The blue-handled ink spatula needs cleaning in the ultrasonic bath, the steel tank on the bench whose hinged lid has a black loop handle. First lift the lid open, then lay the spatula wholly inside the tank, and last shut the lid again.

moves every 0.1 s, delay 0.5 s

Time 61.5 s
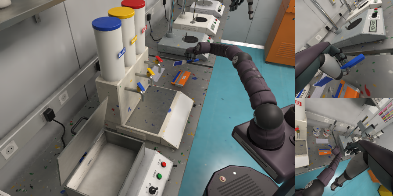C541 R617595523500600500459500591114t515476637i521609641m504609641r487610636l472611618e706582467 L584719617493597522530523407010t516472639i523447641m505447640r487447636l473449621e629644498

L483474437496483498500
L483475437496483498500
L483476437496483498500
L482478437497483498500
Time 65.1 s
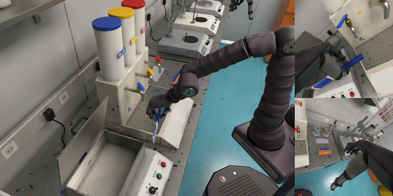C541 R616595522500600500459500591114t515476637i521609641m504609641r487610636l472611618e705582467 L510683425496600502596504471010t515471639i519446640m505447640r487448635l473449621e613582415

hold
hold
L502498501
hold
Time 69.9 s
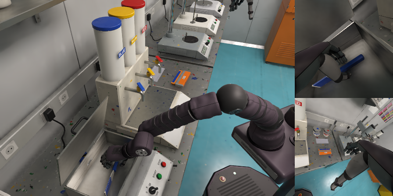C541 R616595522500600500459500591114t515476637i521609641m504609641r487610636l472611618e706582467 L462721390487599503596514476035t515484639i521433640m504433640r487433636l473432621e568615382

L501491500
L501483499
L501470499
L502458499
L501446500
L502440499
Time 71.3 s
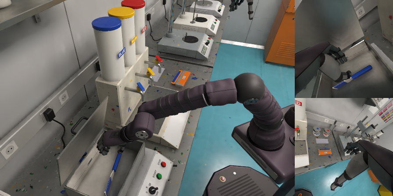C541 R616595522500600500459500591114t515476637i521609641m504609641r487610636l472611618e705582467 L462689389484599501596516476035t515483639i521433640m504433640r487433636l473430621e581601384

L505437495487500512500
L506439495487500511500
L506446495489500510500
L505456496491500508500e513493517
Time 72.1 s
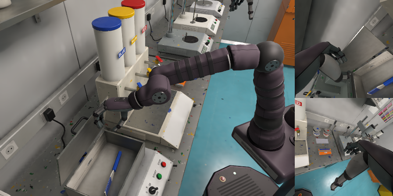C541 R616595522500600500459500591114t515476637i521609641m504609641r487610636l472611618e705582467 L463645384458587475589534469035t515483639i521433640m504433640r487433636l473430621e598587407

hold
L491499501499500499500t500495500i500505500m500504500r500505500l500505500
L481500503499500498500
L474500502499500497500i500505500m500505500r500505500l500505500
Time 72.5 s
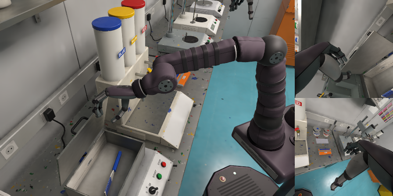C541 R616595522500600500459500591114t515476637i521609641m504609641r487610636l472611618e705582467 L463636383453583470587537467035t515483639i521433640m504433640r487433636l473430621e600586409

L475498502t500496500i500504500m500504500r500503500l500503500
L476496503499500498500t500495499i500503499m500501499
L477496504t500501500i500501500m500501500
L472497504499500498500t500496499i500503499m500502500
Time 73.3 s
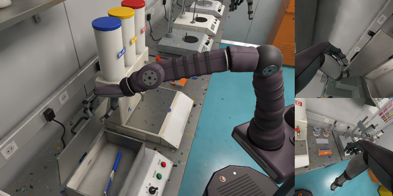C541 R616595522500600500459500591114t515476637i521609641m504609641r487610636l472611618e705582467 L453636385457584468588532466020t515475639i521441640m504439640r487440636l473437621e591592393

L482531506496500491500t500505501
L488527505496500491500
L491523504496500491500
L493521502496500492500
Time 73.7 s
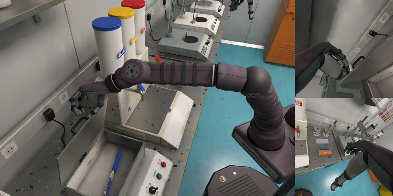C541 R616595522500600500459500591114t515476637i521609641m504609641r487610636l472611618e706582467 L440637386461586467590527466010t515468638i521445639m504442640r487440636l473437621e575607383

L495518501497500493500
L498511500
L500504501499500498500t500502500
L502500500t500501500
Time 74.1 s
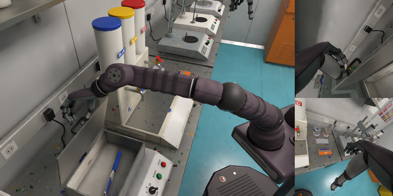C541 R616595522500600500459500591114t515476637i521609641m504609641r487610636l472611618e706582467 L434648388471588463592516465019t514474639i521440641m504441641r487440636l473437621e563618385

hold
hold
hold
hold
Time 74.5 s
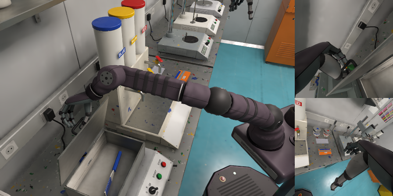C541 R616595522500600500459500591114t515476637i521609641m504609641r487610636l472611618e706582467 L432654389478589460593507465020t515475640i521440641m504441641r487440636l473437621e559623388

L502498499
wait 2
Lt500495500i500506500m500505500r500505500l500505500
hold
Li500506500m500505500r500505500l500505500
L502498499t500496500i500506500m500505500r500505500l500505500
Lt500496500i500506500m500505500r500505500l500505500
Lt500496500i500506500m500506500r500505500l500505500
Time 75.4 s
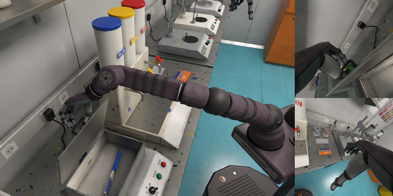C541 R616595522500600500459500591114t515476637i521609641m504609641r487610636l472611618e706582467 L432654389478589459593507465020t515475639i521440641m504441641r487440636l473437621e558623389

Lt500496500i500504499m500506499r500505500l500505500
Lt500499500i500501499m500501499r500507500l500508500
Lt501489496i499506497m500503497r501502499
Lt502476490i498512494m501507495r501504498
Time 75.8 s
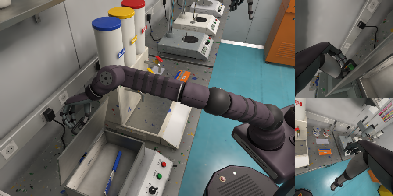C541 R616595522500600500459500591114t515476637i521609641m504609641r487610636l472611618e706582467 L432654389478589459593507465006t515469640i521449641m504448641r487447636l473444621e558623389

Lt504465483i498517490m501511494r502506497
Lt503467485r501505498
Li499514493r501506497
Li500512494
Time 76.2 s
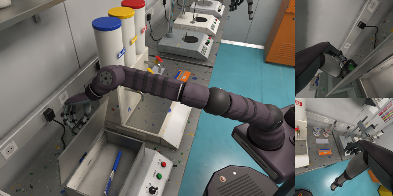C541 R616595522500600500459500591114t515476637i521609641m504609641r487610636l472611618e706582467 L432654389478589459593507464001t515468640i521454640m504450641r487452637l473452621e558623389

Li499513493m500509496
Lt504467485i497513493m500510496
hold
Li496513493m501510495r502507497
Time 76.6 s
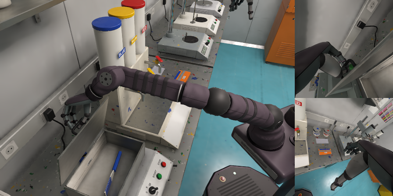C541 R616595522500600500459500591114t515476637i521609641m504609641r487610636l472611618e706582467 L432655388478589459593506464000t516463638i518459637m504453640r487451636l473455621e559623388

L507496497t506466485i497516492
L516497494t506465484
L528500489501500501500i498517491m500511494r501505498
L540504485t506466484m500512494e542460481
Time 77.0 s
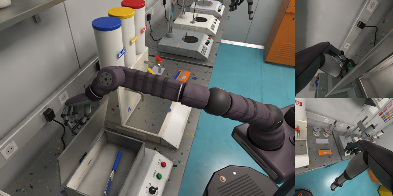C541 R616595522500600500459500591114t515476637i521609641m504609641r487610636l472611618e706582467 L432655389478589459593507464000t514463638i521459638m504453641r487451636l473455621e559623388

L547509482501499501500i496517490m501513493
L549513481i497518490
L548518482501499501500t507466484
L546523483r502507497
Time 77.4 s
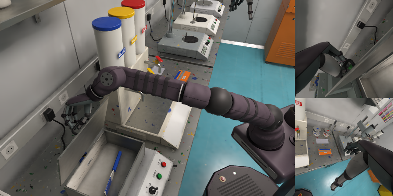C541 R616595522500600500459500591114t515476637i521609641m504609641r487610636l472611618e706582467 L435655388477589459593507464000t513462638i521459639m504453641r487449636l473455621e563619384

L543527483
L541531484501498500500t507466483r502506498
L534530486r501505498
L526525489
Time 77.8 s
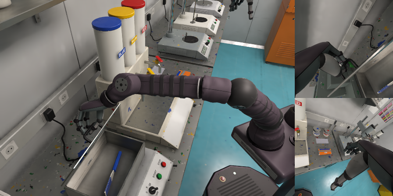C541 R616595522500600500459500591114t515476637i521609641m504609641r487610636l472611618e706582467 L448659383476588460593509463000t513461639i521458640m505454642r486448636l473455621e580603382

L517518492501499500500
L513514493
L512514494
L512515494501499500500r501505498e503502490
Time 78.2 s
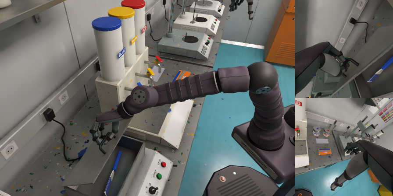C541 R616595522500600500459500591114t515476637i521609641m504609641r487610636l472611618e706582467 L461668378474588460592510463000t512460639i521458640m505454642r487447636l473455621e589594389

L514520494e505506472
L518529493502499500500
L519534492502499501500
L517535493
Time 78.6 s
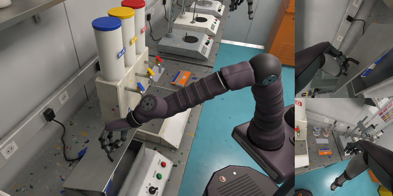C541 R616595522500600500459500591114t515476637i521609641m504609641r487610636l472611618e705582467 L466675375474588460592510463000t512460639i521458640m505454642r487446636l473455621e591592392

L514534494
L509531496501499501500i497519490
L506527497e497525469
L502519499e496519480
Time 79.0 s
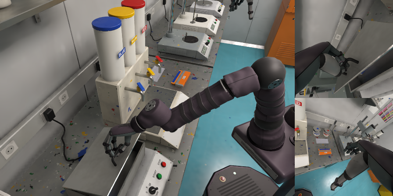C541 R616595522500600500459500591114t515476637i521609641m504609641r487610636l472611618e705582467 L471684374475588460593510464000t512460639i521458640m505454642r487446636l473455621e593596379

L501514500e496513488
Lt503503501i501497500m499501498r501500500l500498500e497508493
Lt508468484i497516490m500514493r501503499l500499500
Lt504503501i501495501m499502499r500499501l500497500
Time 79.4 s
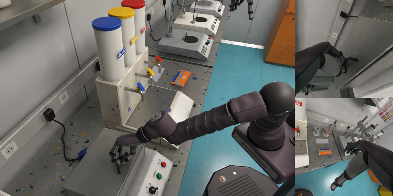C541 R616595522500600500459500591114t515476637i521609641m504609641r487610636l472611618e705582467 L474694372474588461593512464000t512459639i521459640m505454642r487446636l473455621e593605363

Lt504493498i499501499m500504498
L502503500t504502501i500496501m500502498
Lt505483494i499505498m501506496r500502499
L501502500t506482493i499505497r500502499l500499500
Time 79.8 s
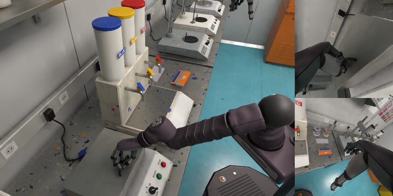C541 R616595522500600500459500591114t515476637i521609641m504609641r487610636l472611618e705582467 L474698372473588461593512465000t511460639i521459639m504453641r488448635l473454621e592608361

L501500500t505494497i500497500m500498498r500496500l499493500
L502497500t504513500i501484501m500488499r500491500l499484500
L502495500t504523501i501478502m500483499r500486500l500482500
L502493501t503522502r500489500
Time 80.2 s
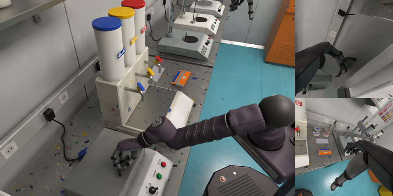C541 R616595522500600500459500591114t515476637i521609641m504609641r487610636l472611618e705582467 L474698372474588461593512465000t511461639i521458639m504453641r488448636l473451621e592608360

L502492501i499490501m500492500r500493500l500493500
L502492500
L502492500l500499500e502494506
L502491500i500499500e502493507
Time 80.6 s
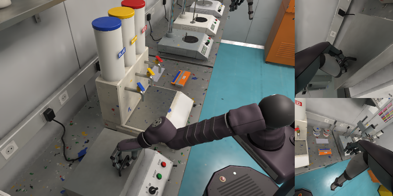C541 R616595522500600500459500591114t515476637i521609641m504609641r487610636l472611618e705582467 L474698372474588461593512465012t515470639i522444639m504442640r488440635l472437621e592608361

L503488500e504490511
L504483499e506486515
L505474498e509479523
L506467498e511475530
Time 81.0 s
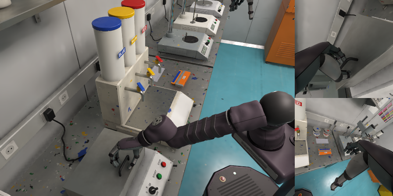C541 R616595522500600500459500591114t515476637i521609641m504609641r487610636l472611618e705582467 L475696372474588461593512465033t515482639i521434640m504434640r488433636l472430621e593606363

L509465497e514473534
L511466497e515475534
L512468497e514478533
L511474497e512483529
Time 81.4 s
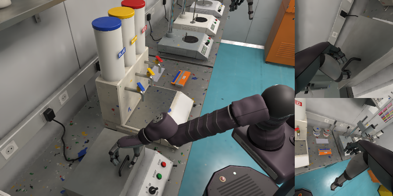C541 R616595522500600500459500591114t515476637i521609641m504609641r487610636l472611618e705583467 L475690372474588461593512465034t515482639i521434640m504434640r488433636l472430621e596601367

L511479497e510487525
L511483496500500500500e509489522
L510483496e509490521
L511483496e508491520
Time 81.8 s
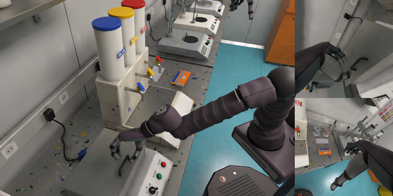C541 R616595522500600500459500591114t515476637i521609641m504609641r487610636l472611618e705582467 L478679371473588461593512465034t515482639i521434640m504434640r488433636l472430621e601592379

L511482496e509492519
L513481495e510493516
L511485496e509495512
L508490497
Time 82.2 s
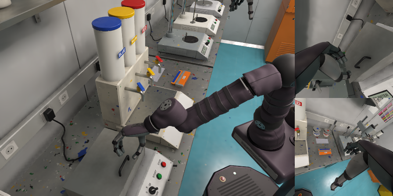C541 R616595522500600500459500591114t515476637i521609641m504609641r487610636l472611618e705582467 L482672369473588461593513464034t515482639i521434640m504434640r488433636l472430621e605588386

L504496499
hold
hold
hold
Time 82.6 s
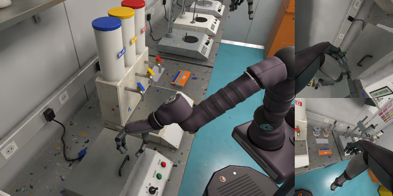C541 R616595522500600500459500591114t515476637i521609641m504609641r487610636l472611618e705582467 L485666368473588461593513465034t515482639i521434640m504434640r488433636l472430621e609585392

hold
hold
L501499500
hold
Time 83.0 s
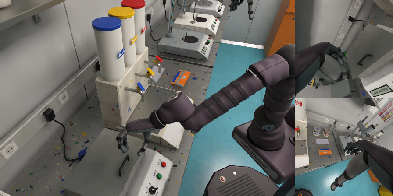C541 R616595522500600500459500591114t515476637i521609641m504609641r487610636l472611618e705583467 L486665368473588461593512464034t515482639i521434640m504434640r488433636l472430621e609585392

hold
L501499500
hold
hold
